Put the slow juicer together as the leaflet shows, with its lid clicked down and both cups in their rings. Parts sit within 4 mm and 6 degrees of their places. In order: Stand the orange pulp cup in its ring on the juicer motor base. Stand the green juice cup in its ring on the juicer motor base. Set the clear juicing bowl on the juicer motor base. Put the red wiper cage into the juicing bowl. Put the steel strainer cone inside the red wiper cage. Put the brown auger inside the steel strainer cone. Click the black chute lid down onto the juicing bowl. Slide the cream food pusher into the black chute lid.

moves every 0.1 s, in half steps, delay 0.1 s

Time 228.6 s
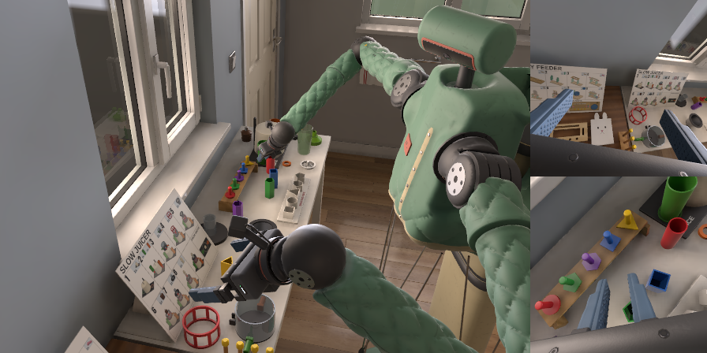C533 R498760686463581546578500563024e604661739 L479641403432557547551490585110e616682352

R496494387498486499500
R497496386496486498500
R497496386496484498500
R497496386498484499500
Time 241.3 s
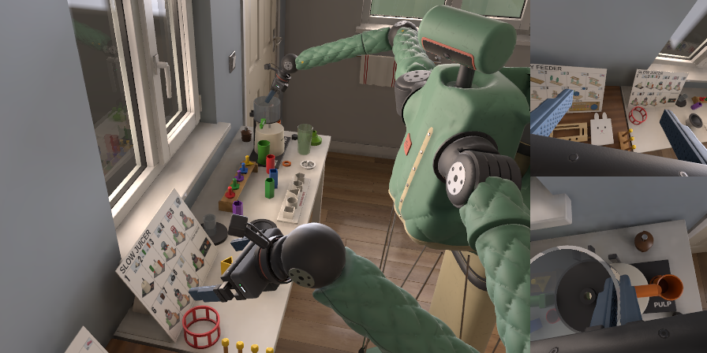C533 R504738786451587506514501599006e641646739 L478641404432557547551490585110e616682352

R519490540
R515506529
R509518518
R505522504
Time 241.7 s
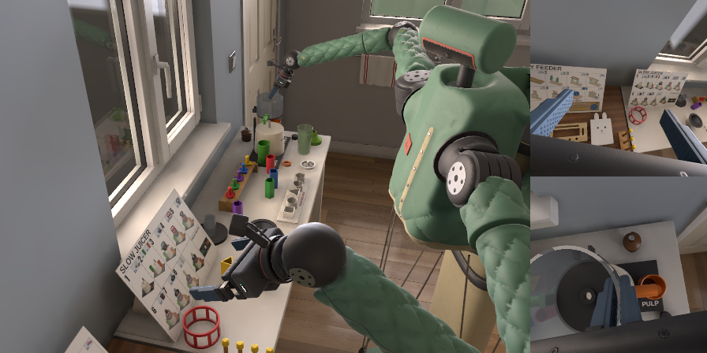C533 R507738794451587506514501599006e641646739 L479641404432557547551490585110e616682352

R503522499
R504518497
R504516497
R504516497
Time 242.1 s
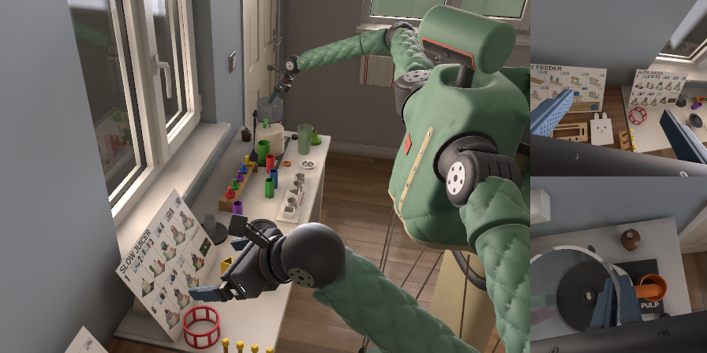C533 R507744795451587506514501599006e639647739 L479641404432557547551490585110e616682352

R504514497
R504506497e490508502
Re495512502
hold
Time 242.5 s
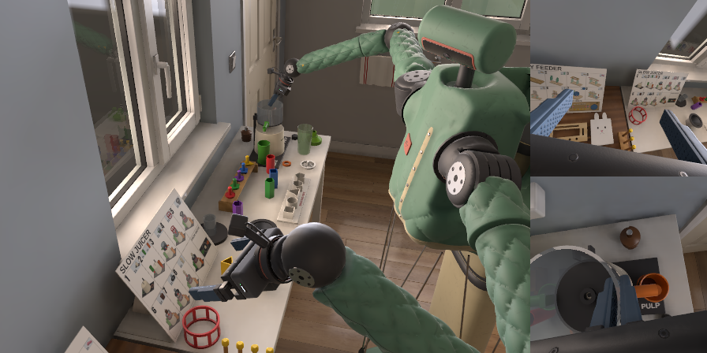C533 R507748794451587506514501599006e638648739 L479641404432557547551490585110e616682352

R504494497
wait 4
R502494496
hold
hold
hold
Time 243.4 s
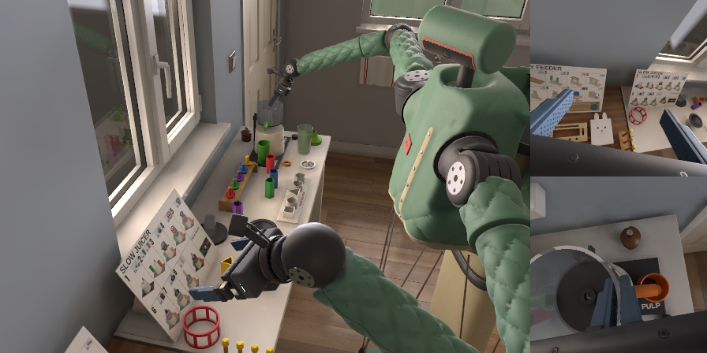C533 R507748794451587506514501599006e638648739 L479641404432557547551490585110e616682352

R504510497
R504524497
R501528498
R501526498
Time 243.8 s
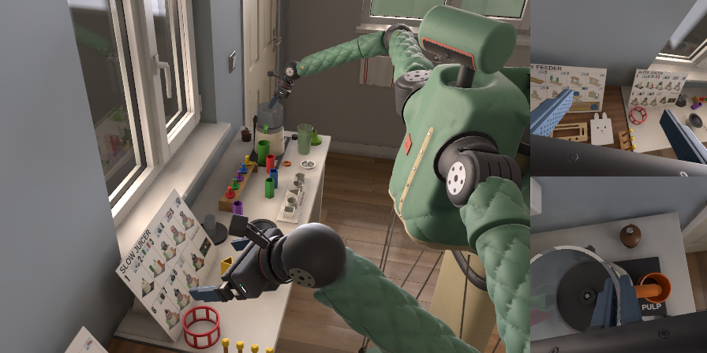C533 R507751794451587506514501599006e637649740 L479641404432557547551490585110e616682352

R502520496
R504514497
hold
hold
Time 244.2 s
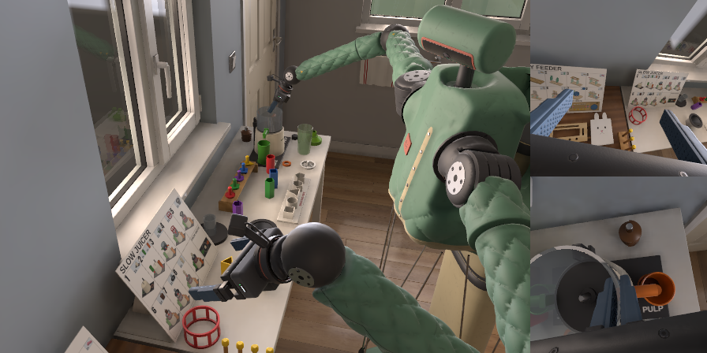C533 R507757794451587506514501599006e634649740 L479641404432557547551490585110e616682352

hold
hold
R501496498500500500516
hold
hold
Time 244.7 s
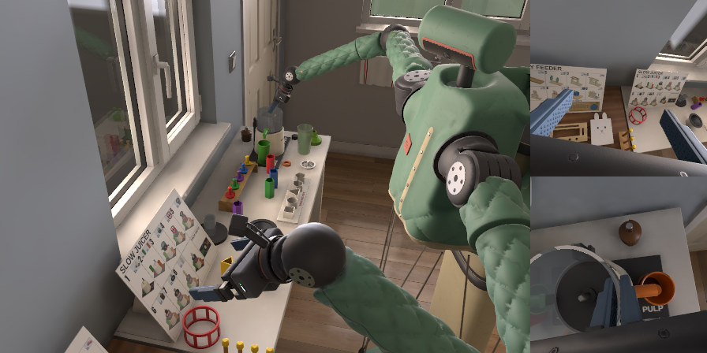C533 R507757794451587507514500599006e634649740 L479641404432557547551490585110e616682352

R504496497
R504492497
R505470498
R508444497
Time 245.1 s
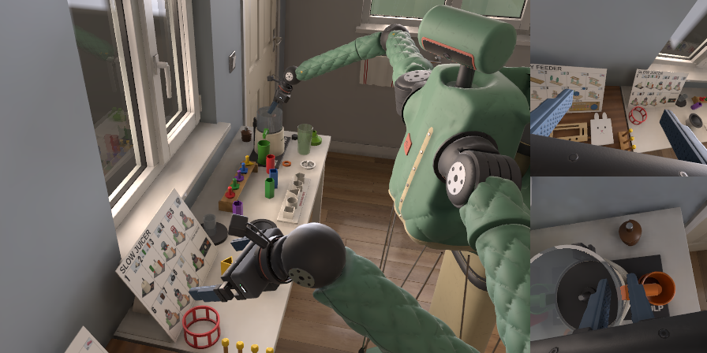C533 R507756794451587506514501599022e634649740 L479641404432557547551490585110e616682352

R510428489
R504428473500498500500
R493448432501494498500e521494497
R481476391500492496538e510494498
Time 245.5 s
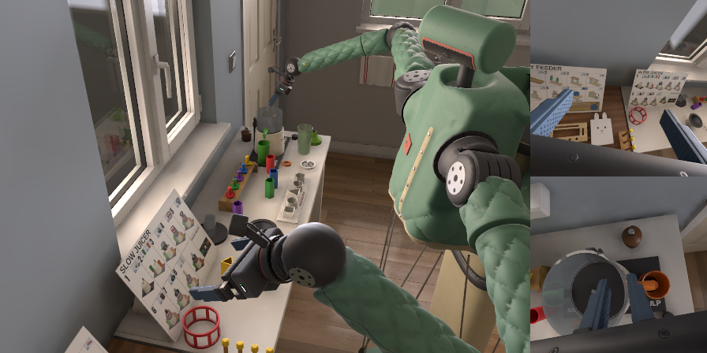C533 R508744792451587506514501599022e641646739 L479641404432557547551490585110e616682352

R475492368499492493500e500494500
R474496364499490493500e493494501
R472496360499490493500e483498503
R474498359499490493500
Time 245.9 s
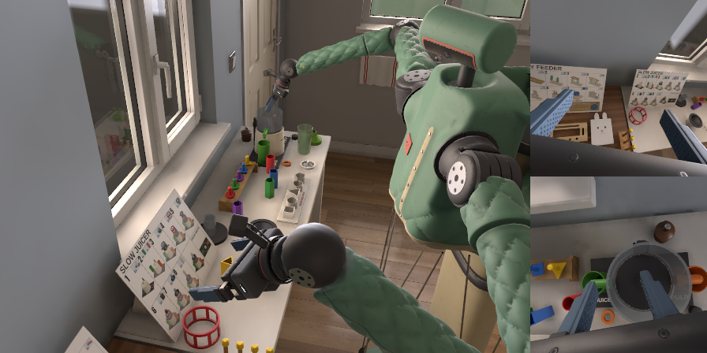C533 R503741767455589504508500600060e643645739 L479641404432557547551490585110e616682352

R476496364498490495500
R477498363499490493500
R476500360499490493500e453514506
R474502364499492493500e450518507
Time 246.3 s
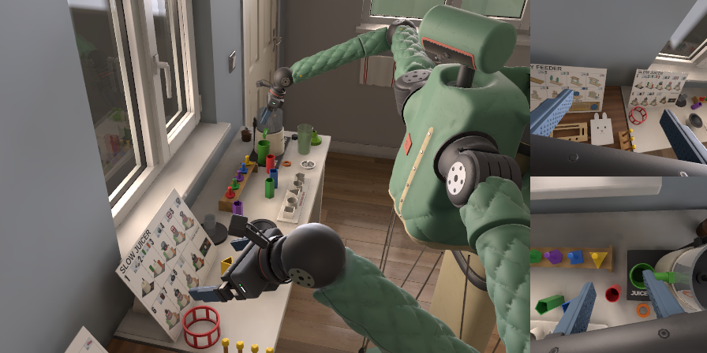C533 R498741737459591500500500600060e638644739 L479641404432557547551490585110e616682352

R474504365499492493500e441520507
R473504363499490493500e429520506
R475506366499490493500e422524505
R475506362501490494500
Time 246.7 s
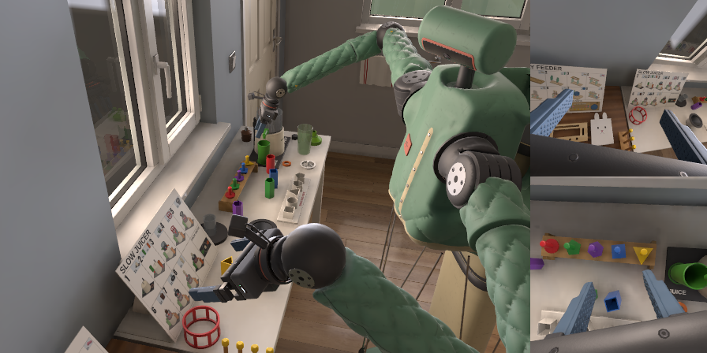C533 R492742708464593498494500600060e627648740 L479641404432557547551490585110e616682352

R475506362501490494500
R477508367501490494500
R474508365501490494500
R474510364499490493500
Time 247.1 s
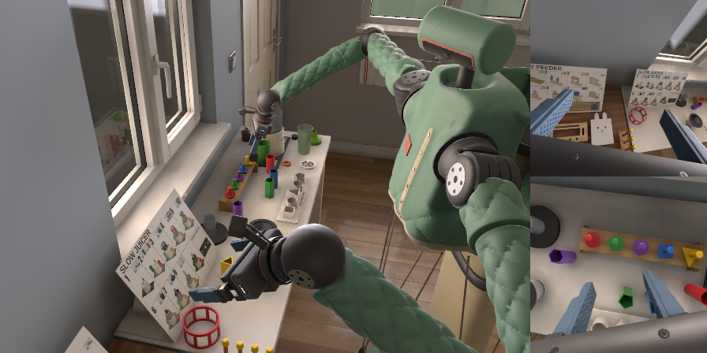C533 R487744678469595496487500599060e609653740 L479641404432557547551490585110e616682352

R474512364499492493500e378538477
R475510366501492494500e373536468
R475510368501490494500e371536460
R476512364501490494500e368538452
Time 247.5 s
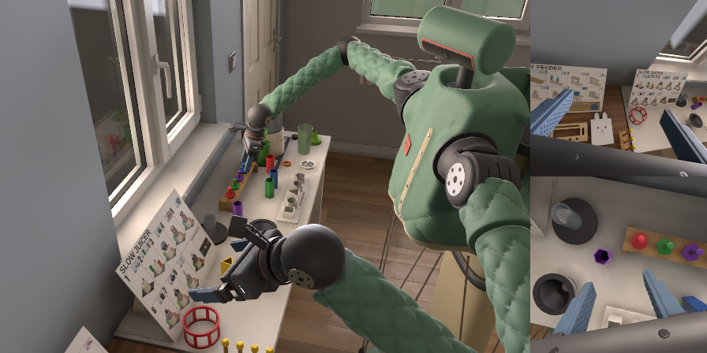C533 R481747649474597495481500598060e585661735 L478641403432557547551490585110e616682352

R476512369501490494500e371538445
R475514368501490494500e369536435
R476516369503492495500e373538428
R475516366503492495500e373540417
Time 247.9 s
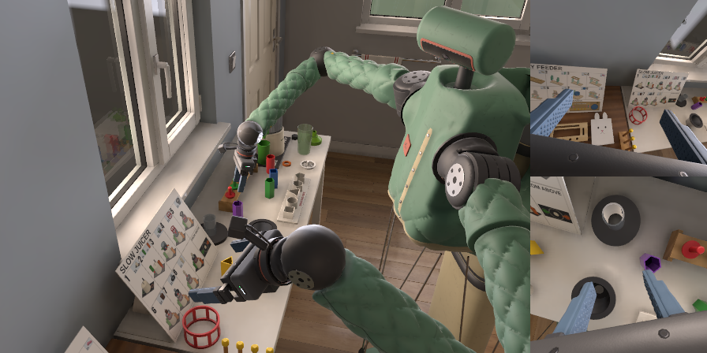C533 R476751620480598494473500596060e558668724 L478641403432557547551490585110e616683352

R476516369501490494500e381540410
R476516369501490494500e385534403
R476518369501490494500e390532396
R475520372502492496500e399532392
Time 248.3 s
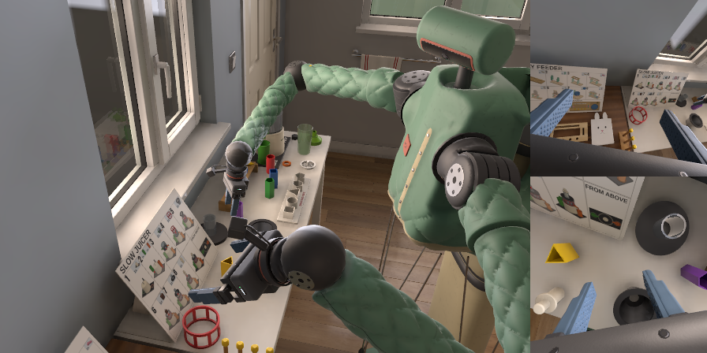C533 R470755590485599495467500594060e533676705 L479641403432557547551490585110e616683352

R476522371502492496500e405534383
R476522369501490494500e412532378
R476522369501490494500e419534373
R476524369503490495500e424530366
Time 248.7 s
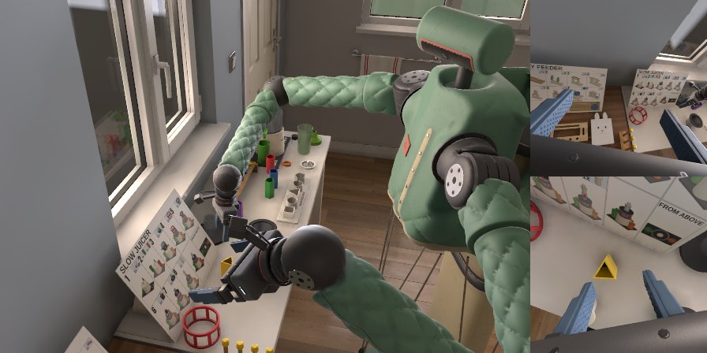C533 R465760562490599496461500592060e514682682 L479641403432557547551490585110e616683353

R475526372503492495500e434528364
R475528372503492495500e444528362
R477534372502490496500e451532357
R478538379502490496500
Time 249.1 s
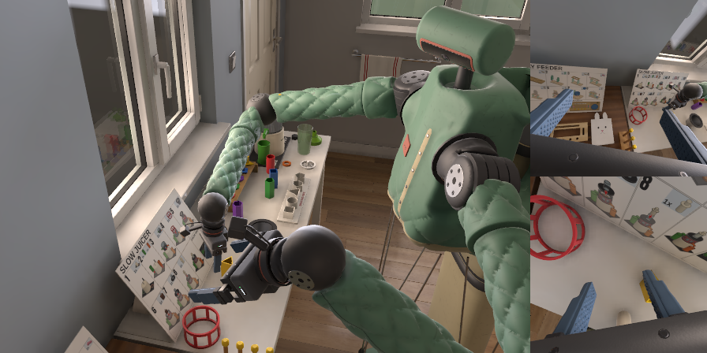C533 R459766533495600497455500589060e500688654 L479641403432557547551490585110e616683352

R477546381503490495500
R479550395502492496500
R485546420501494498500
R489534448501496498500
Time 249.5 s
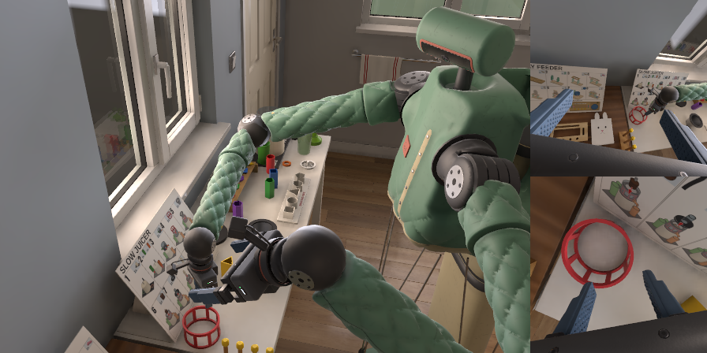C533 R454776507499600500448500586060e494694626 L479641403432557547551490585110e616682352

R496518476
hold
hold
hold
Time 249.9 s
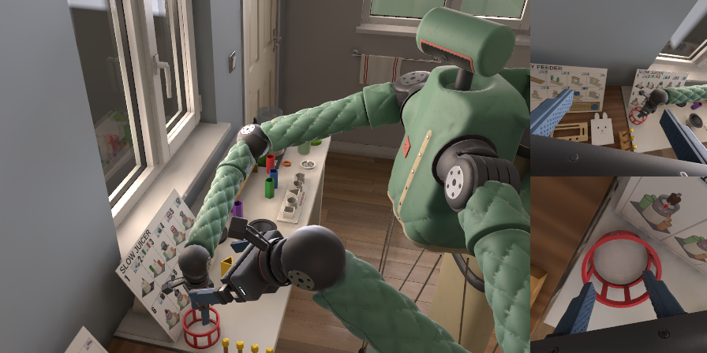C533 R453782500500600500447500585060e494697617 L479641403432557547551490585110e616682352

hold
hold
R501498503
R501498507
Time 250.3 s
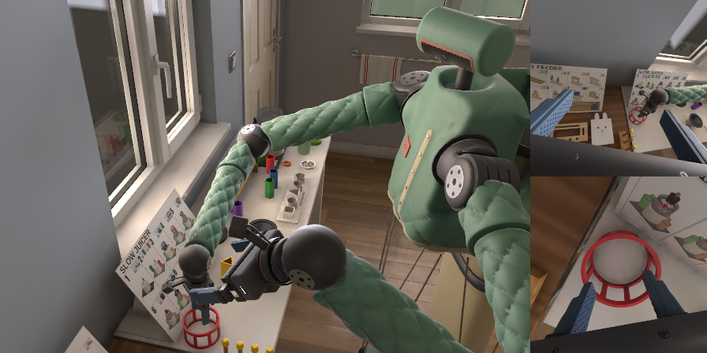C533 R453782500500600500447500585060e494697617 L479641403432557547551490585110e616682352

R501498507
hold
hold
hold
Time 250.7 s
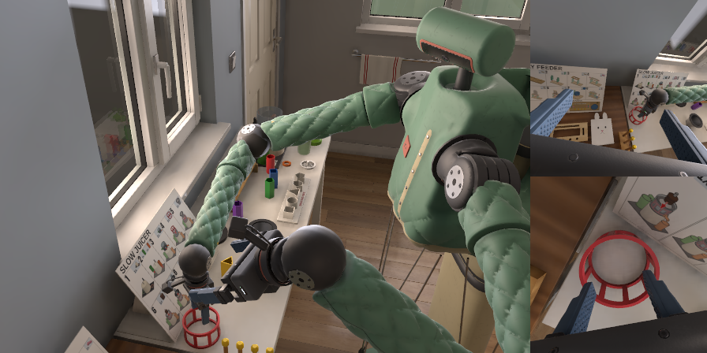C533 R453782501500600500447500585060e494697618 L479641403432557547551490585110e616682352

R502514501500500500510
R502532501
R503538504
R501532503
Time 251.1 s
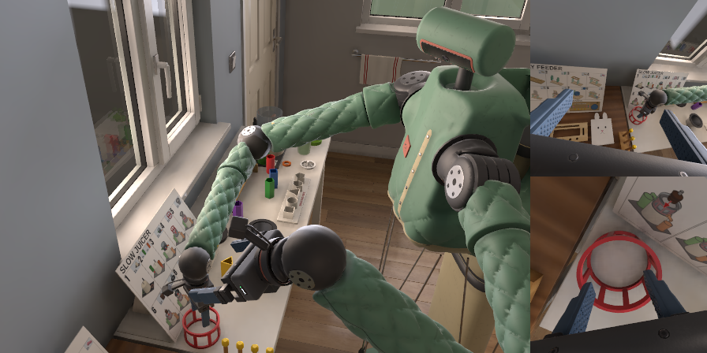C533 R453786501501600500447500585070e495699617 L479641403432557547551490585110e616682352

R501522503
R504512502499500502517
R504500502
R504496502
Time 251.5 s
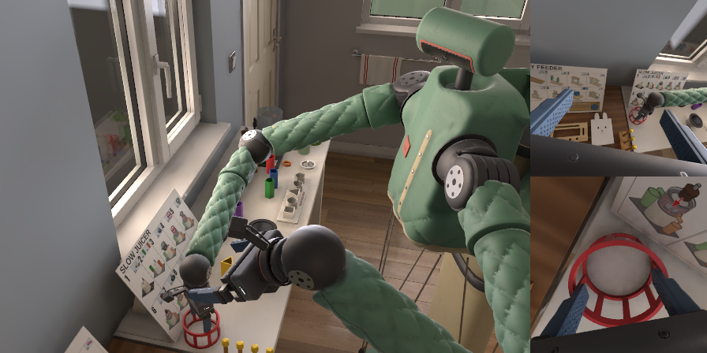C533 R453791501500600500447500585081e496702616 L479641403432557547551490585110e616682352

R502494501
hold
hold
R504492502
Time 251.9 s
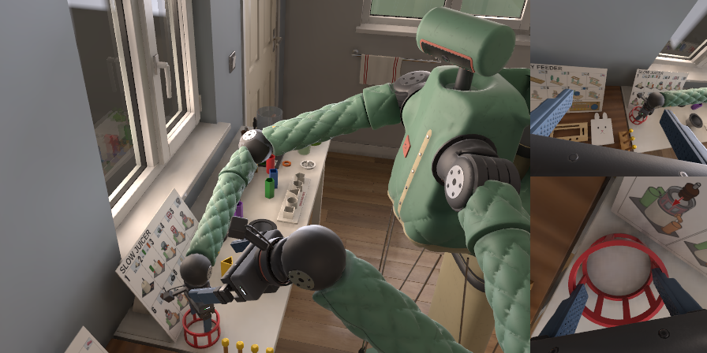C533 R453791501500600500447500585081e496702616 L479641403432557547551490585110e616682352

R504480502
R501466503
R501450503
R503440504
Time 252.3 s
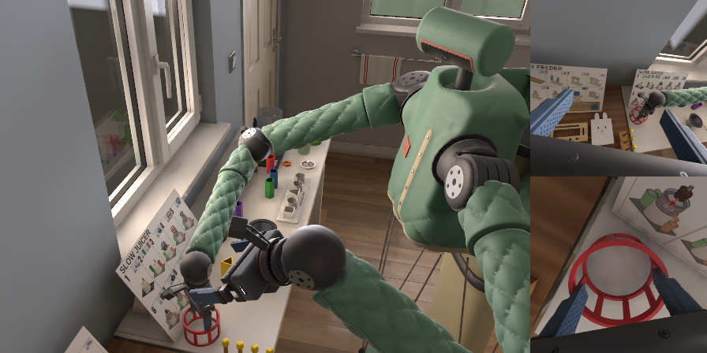C533 R453787501500600500447500585081e495700617 L479641403432557547551490585110e616682352

R501444503
R501458503
R502476501
hold
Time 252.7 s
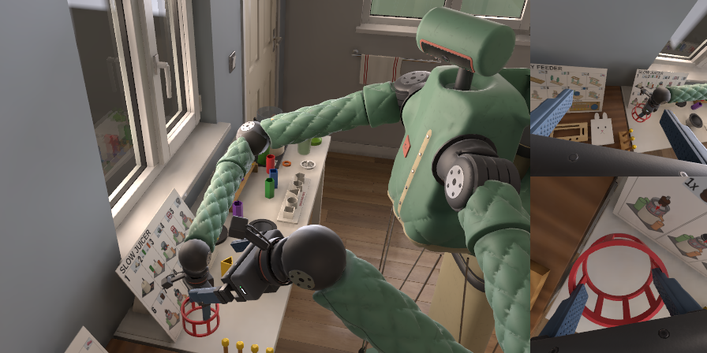C533 R453777501500600500447500585081e493695619 L479641403432557547551490585110e616682352

hold
hold
R506470516500504500500
R509442531500508500500
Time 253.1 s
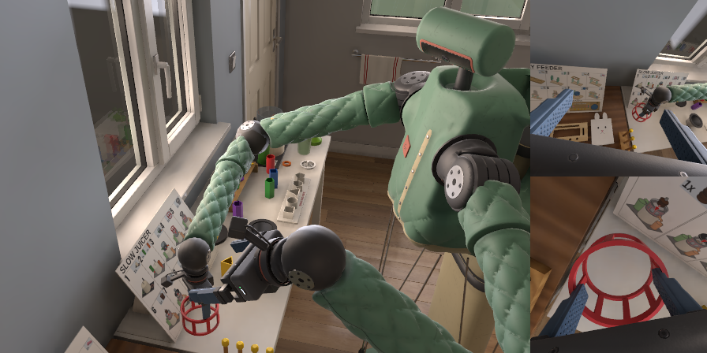C533 R453776501500600500447500585082e493695619 L479641403432557547551490585110e616682352

R512422553500514500500
R518416573500518500500
R519418589500518500500
R522432597501518498500
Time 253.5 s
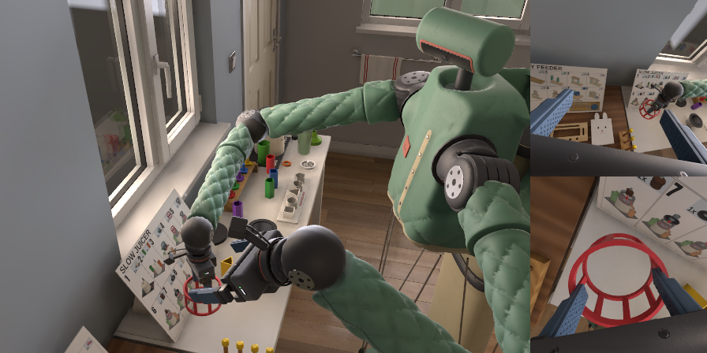C533 R455762511499600500455500589082e493688632 L479641403432557547551490585110e616682352

R522442606501518498500e519470589
R522448611500518500500e526474590
R524456611500518500500e532478591
R527460615501518498500e539482594
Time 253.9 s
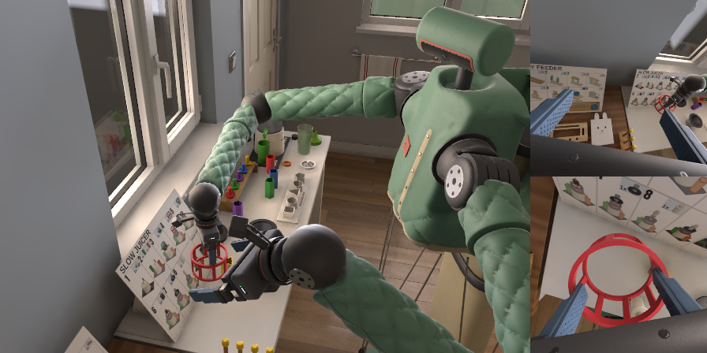C533 R459749532499600500467500594082e498681653 L479641403432557547551490585110e616683352

R525464614501518498500e542482589
R524468616500518500500e548482590
R526470617500518500500e554484590
R525472619501518498500e558482588
